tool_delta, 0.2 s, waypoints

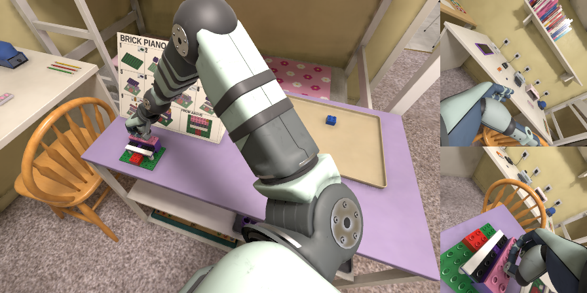R -263 533 440, -2 100 0, -95 -2 32, 0, tips 14 32 88, 17 41 88, 6 37 56, -9 35 50. L -508 332 40, -16 -9 98, 94 -31 12, 81, tips 13 10 103, 18 -89 104, 3 -89 105, -11 -90 102. Base. Head -47 53. Camera 590, 0 80 60, 100 0 0

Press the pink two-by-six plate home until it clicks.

R500497500503500500500t502508500i500496500m500500499r500500499 L499498503500500500500 E501500
